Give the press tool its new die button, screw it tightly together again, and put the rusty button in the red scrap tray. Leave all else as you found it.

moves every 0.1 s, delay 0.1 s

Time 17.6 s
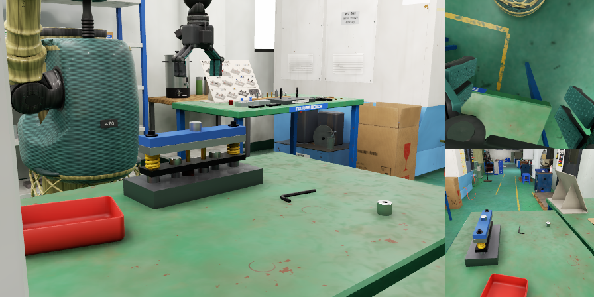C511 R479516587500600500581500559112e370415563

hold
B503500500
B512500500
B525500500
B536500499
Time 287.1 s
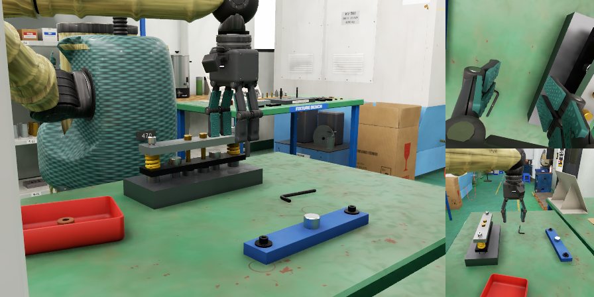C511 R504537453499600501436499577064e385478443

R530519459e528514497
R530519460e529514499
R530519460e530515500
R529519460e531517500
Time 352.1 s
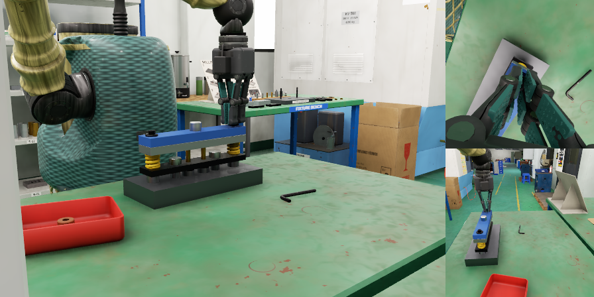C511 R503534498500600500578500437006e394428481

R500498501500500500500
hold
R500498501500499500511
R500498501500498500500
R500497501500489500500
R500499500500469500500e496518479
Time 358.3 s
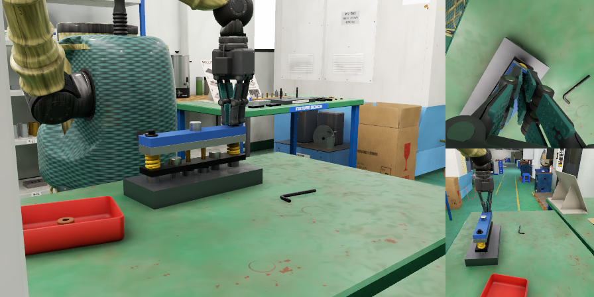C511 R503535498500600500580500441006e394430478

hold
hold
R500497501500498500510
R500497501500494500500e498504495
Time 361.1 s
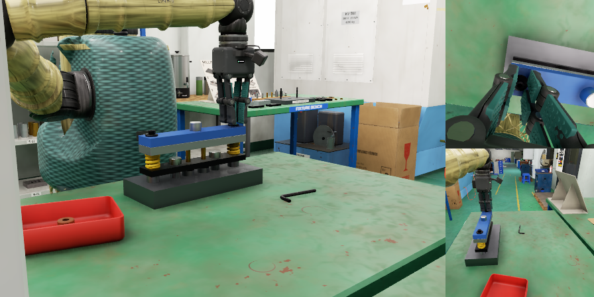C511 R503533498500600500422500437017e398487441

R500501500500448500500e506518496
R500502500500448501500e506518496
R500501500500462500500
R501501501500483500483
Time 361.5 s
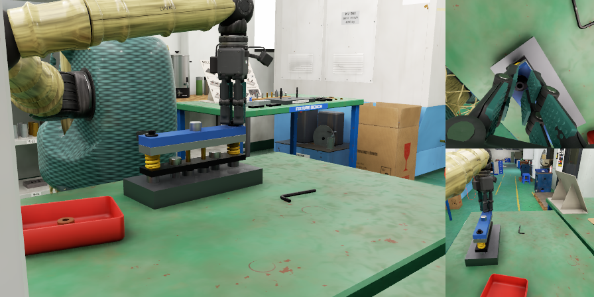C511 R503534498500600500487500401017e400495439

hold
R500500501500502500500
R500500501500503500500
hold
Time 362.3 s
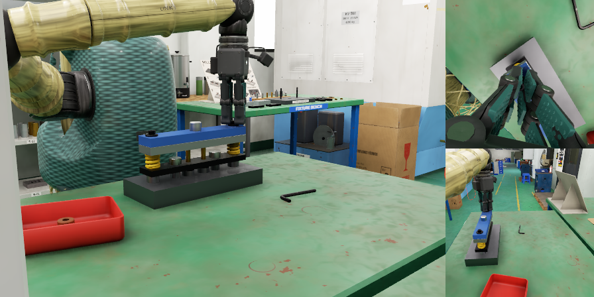C511 R503534498500600500471500404006e400495439

R500500501500552500500e495483504
R500500501500553500500
R500500501500552500500e495482505
R500500501500552500500
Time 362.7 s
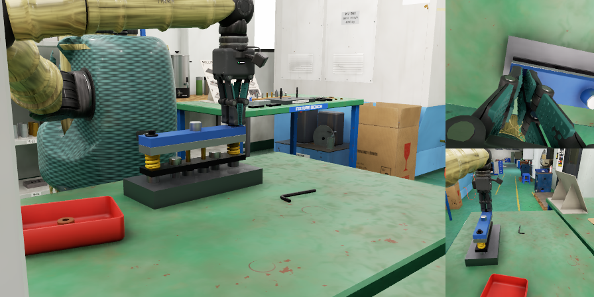C511 R503534498500600500412500453006e398487441

R500499501500552500500e496482506
R500499501500553500500
R500499501500554500500e496481508
R500499501500554500500
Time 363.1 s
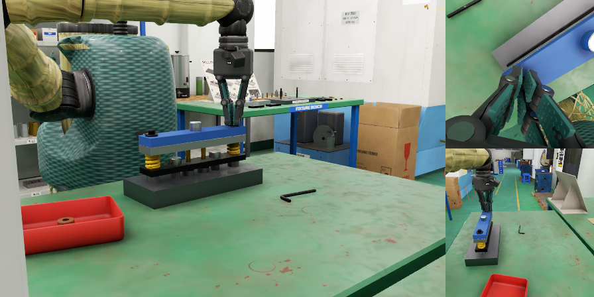C511 R503534498500600500404500529006e396479444

R500499501500554500500e496479509
R500499501500555500500e497480509
R500499501500555500500
R500499501500555500500e497477512
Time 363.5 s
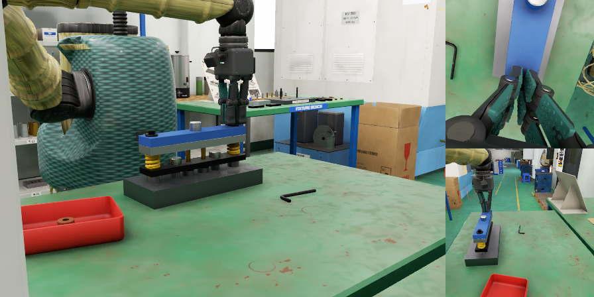C511 R503534498500600500455500589006e394470448

R500499501500554500500
R500499501500554500500e497477513
R500499501500555500500
R500499501500555500500e498475516
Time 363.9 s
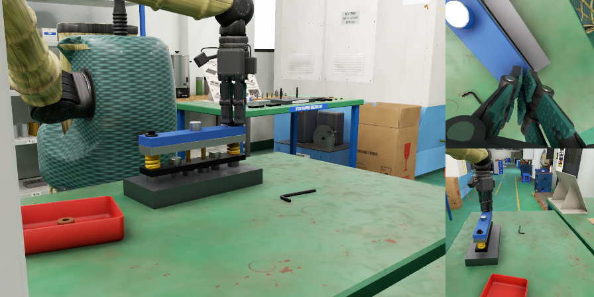C511 R503534498500600500534500594006e393460453

R500499501500555500500
R500499501500554500500e498475518
R500498501500554500500
R500498501500555500500e500473523
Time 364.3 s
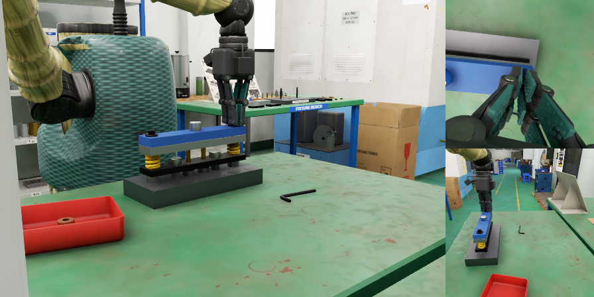C511 R503534498500600500592500540006e392449461

R500498501500556500500
R500498501500546500500e501476522
R500499501500531500500
R500499501500522500500
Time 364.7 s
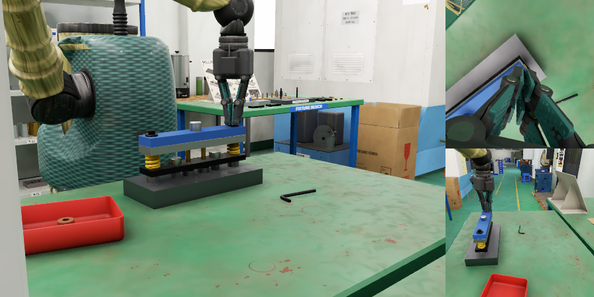C511 R503534498500600500595500470003e393438471

R500499501500519500500e501491510
R500499501500519500500
R500499501500519500500
R500499501500514500500e501493508
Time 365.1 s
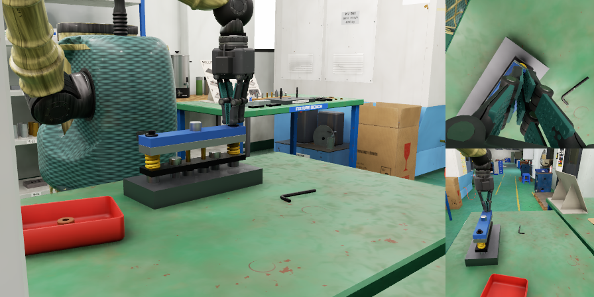C511 R503534498500600500583500444005e393433476

R500500501500498500500
hold
hold
hold
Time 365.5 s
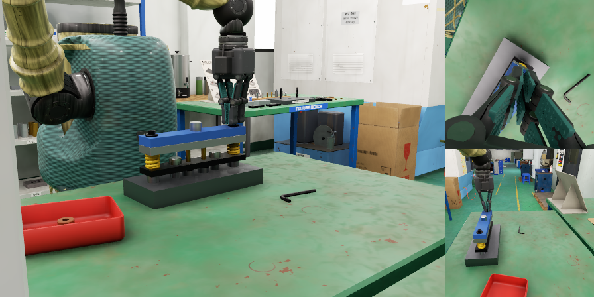C511 R503534498500600500582500443004e393432477

hold
R500500501500504500500
R500500501500508500500
R500500500500510501500
R500500500500510501500
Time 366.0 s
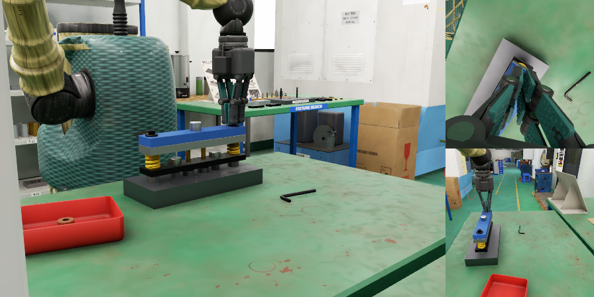C511 R503534498501600500580500440005e393431478

R500500500500511500500
R500500500500511500500e501495506
hold
hold
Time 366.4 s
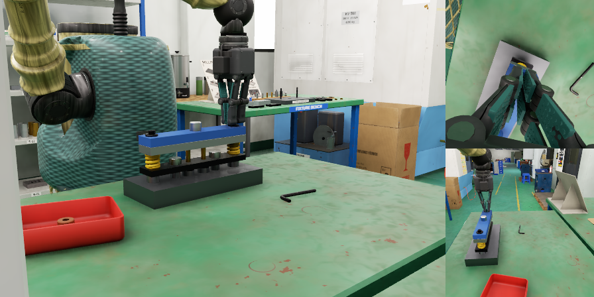C511 R503534498500600500571500430005e394429480

hold
hold
R501500500500501500511
hold
R501500500500501500500
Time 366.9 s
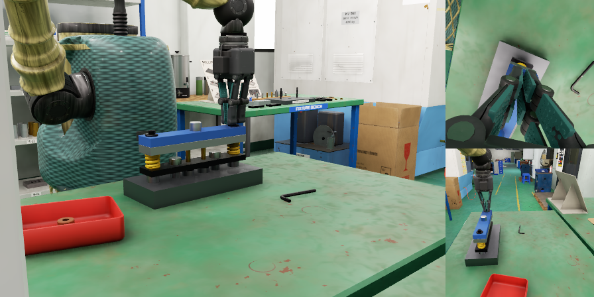C511 R503534498500600500571500429007e394429480

hold
R500497500
R500489500
R500478501499501500540e491495504
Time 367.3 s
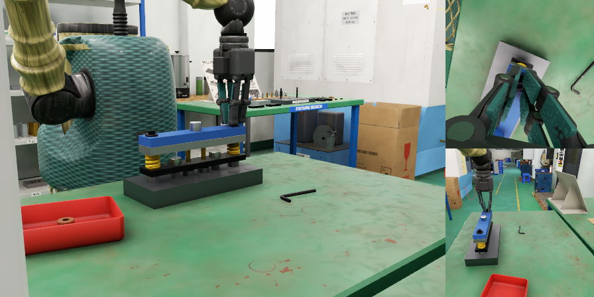C511 R503534498500600501571501429013e394429480

R495461507499501499540e483490509
R489446515500501499540e475484515
R480458526500501500540e475485516
R478477529500500501534e477488515
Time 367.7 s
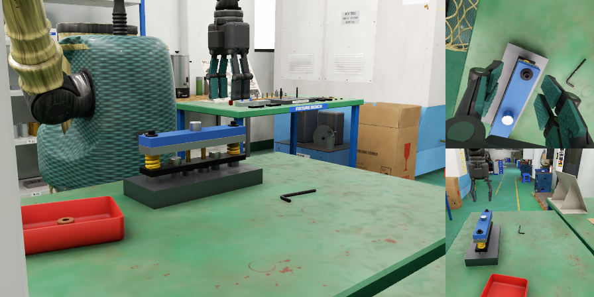C511 R500519503501600500570499429056e388425484

R481486524e481491512
R485490518e487494508
R492495510e494498503
hold
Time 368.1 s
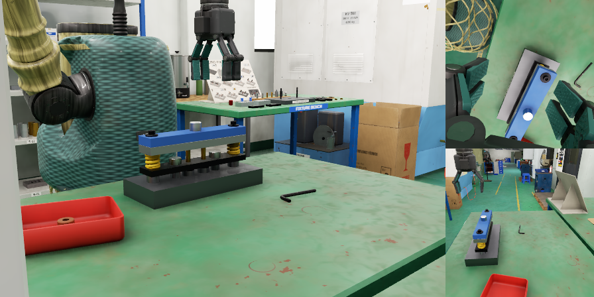C511 R493513512501600499570499429090e380421489

hold
hold
hold
hold
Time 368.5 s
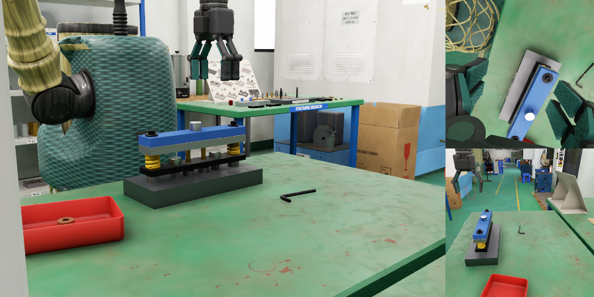C511 R492513512500600500570500429090e379421489

hold
hold
hold
hold
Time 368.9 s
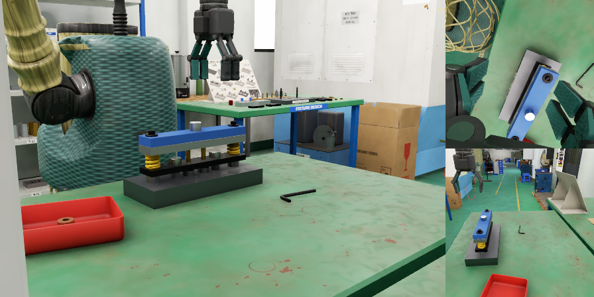C511 R492513512500600500570500429090e379421489

hold
hold
hold
hold
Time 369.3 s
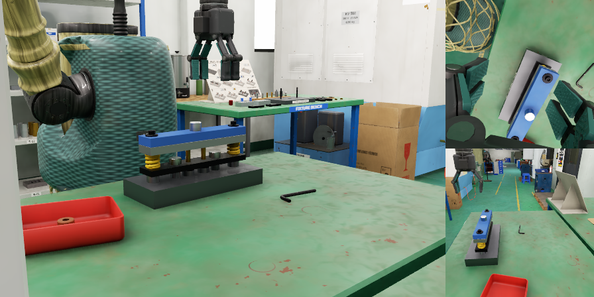C511 R492513512500600500570500429090e379421489

done
